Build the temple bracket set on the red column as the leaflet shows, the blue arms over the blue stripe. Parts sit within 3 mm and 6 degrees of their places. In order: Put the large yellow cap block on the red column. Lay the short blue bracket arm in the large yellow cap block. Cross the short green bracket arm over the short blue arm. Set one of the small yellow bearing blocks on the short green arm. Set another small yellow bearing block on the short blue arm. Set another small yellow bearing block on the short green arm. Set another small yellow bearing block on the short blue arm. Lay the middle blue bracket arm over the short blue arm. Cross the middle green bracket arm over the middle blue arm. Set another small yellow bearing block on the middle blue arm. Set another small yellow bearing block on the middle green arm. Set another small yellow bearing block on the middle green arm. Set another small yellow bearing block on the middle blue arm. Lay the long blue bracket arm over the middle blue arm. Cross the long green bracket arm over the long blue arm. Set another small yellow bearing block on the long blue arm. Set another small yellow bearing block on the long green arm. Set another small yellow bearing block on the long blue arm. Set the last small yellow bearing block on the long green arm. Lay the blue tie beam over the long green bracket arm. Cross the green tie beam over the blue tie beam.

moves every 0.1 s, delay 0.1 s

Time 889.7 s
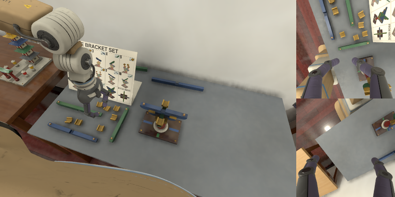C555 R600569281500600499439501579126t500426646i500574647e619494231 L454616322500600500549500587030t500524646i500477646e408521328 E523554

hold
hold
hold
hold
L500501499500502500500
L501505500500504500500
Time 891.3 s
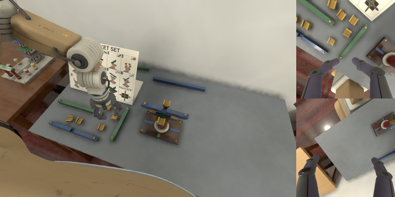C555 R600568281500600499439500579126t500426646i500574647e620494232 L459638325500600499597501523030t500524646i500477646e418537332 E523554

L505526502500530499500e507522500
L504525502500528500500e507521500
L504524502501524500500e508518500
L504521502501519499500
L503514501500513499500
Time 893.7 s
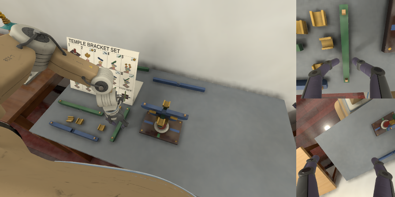C555 R600569281500600499439500579126t500426646i500574647e620495232 L462666327500600499594500466030t500524646i500477646e424557330 E523554

L500505499
L499502499t500494500
L499500499t500494500i500505500
Lt500494500i500505500
Lt500494500i500505500
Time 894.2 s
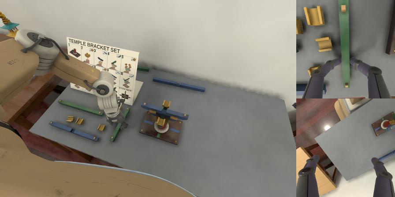C555 R600569281500600499439500579126t500426646i500574647e620495232 L462669327500600500594500466018t500517646i500482646e425559329 E523554

Lt500494497i500508497
Lt500483492i500525488
Lt500474484i500539476
Lt500472483i500541473
L500498499t500471483i500542473
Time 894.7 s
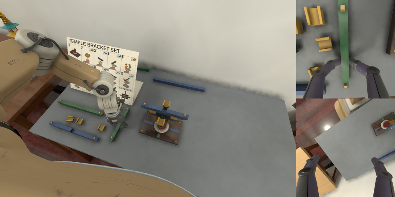C555 R600569281500600499439500579126t500426646i500574647e620495232 L462669327500600500594500466011t500512645i500484646e425559329 E523554

L500496499t500472484
L500493499
L499489499
L500485499
L500482500
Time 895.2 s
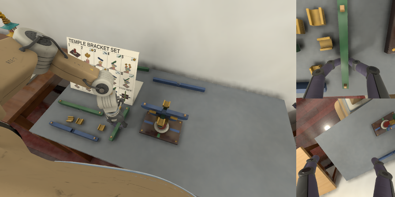C555 R600569281500600499439500579126t500426646i500574647e620495232 L462667327500600500594500466011t500512645i500484646e424557330 E523554

L500482499
L500482499
L499486499
L500490499
L500494499
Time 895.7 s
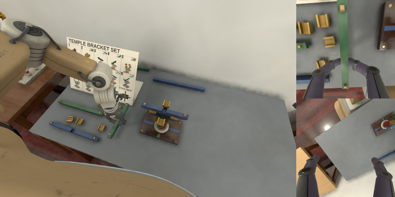C555 R600569281500600499439500579126t500426646i500574647e620495232 L462659327500600500594500466011t500512645i500484646e422552331 E523554

hold
hold
hold
L500495499
L501490499
L506480501
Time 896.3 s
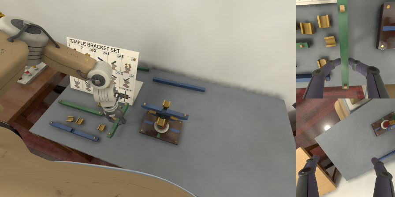C555 R600569281500600499439501579126t500426646i500574647e620495232 L462657327500600500594500466011t500512645i500484646e422551331 E523554

L511471502501500500500
L519459502
L525452501501499501500
L528448498501498501500
L530447494501498501500
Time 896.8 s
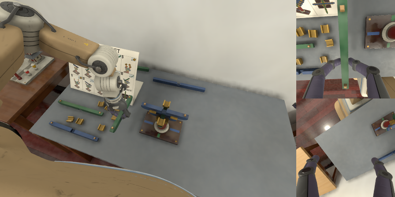C555 R600569281500600499439501579126t500426646i500574647e620495232 L470641328500600501594500466011t500512645i500484646e425542333 E523554

L534450490501499501500e538460500
L540454487501499501500e544455497
L547465486e553462491
L552480487e553479489
L555494491500500500500
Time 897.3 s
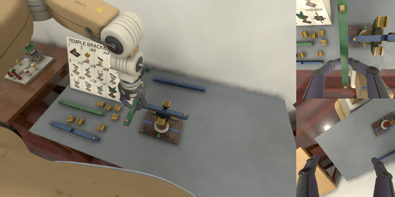C555 R600569281500600499439501579126t500426646i500574647e619494232 L492616323498600503595503469011t500512645i500484646e451520331 E523554

L552504496
L544509500
L532510502
L517511502
L506509501
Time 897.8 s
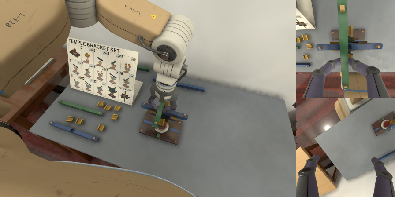C555 R600569281500600499439500579126t500426646i500574647e619494232 L515619322498600503595503469011t500512645i500484646e469525325 E523554

L500507500t500473485i500542472
L498504500
hold
hold
L499499499
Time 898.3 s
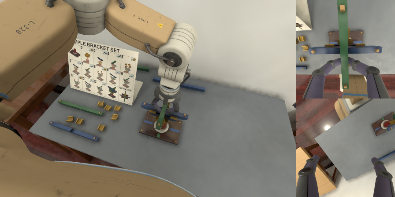C555 R600569281500600499439500579126t500426646i500574647e619494232 L516622323498600503595503469011t500512645i500484646e470526325 E523554

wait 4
L497499499
hold
hold
hold
L498500499500500501500
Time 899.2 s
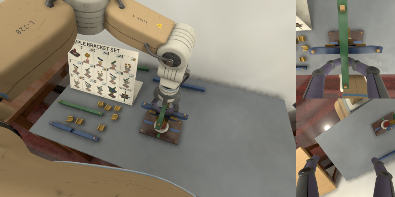C555 R600569281500600499439500579126t500426646i500574647e619494232 L515622323498600503595502469011t500512645i500484646e470526325 E523554

L498502499
L499504500500500501500
L499506500
L498506499
L498504499
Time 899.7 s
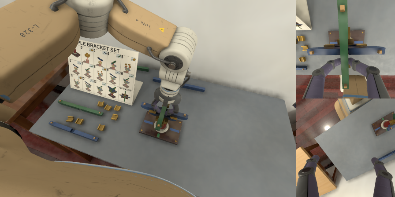C555 R600569281500600499439500579126t500426646i500574647e619494232 L515625323497600503595504469011t500512645i500484646e471528325 E523554

hold
hold
L499499499
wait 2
L499499499
L499500499499500499500
L499502499
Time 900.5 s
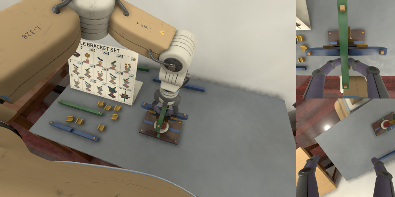C555 R600569281500600499439500579126t500426646i500574647e619494232 L516626323497600503595504469011t500512645i500484646e471529325 E523554

L498503500
L498504500
L499504499
L499503499t500474485i500543471
L498502500
